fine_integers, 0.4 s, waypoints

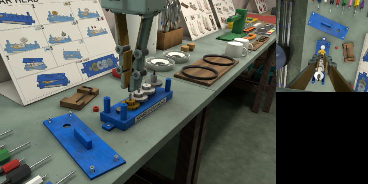R 813 326 98, 0 0 -100, 100 3 0, 14. Base. Camera 464 774 331, 53 -73 -42, -80 -60 4
81326,32633,9814,-21916,-22496,22,1405,0,0,0

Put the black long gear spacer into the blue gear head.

81319,32754,9207,-21933,-22492,0,916,5,7,3
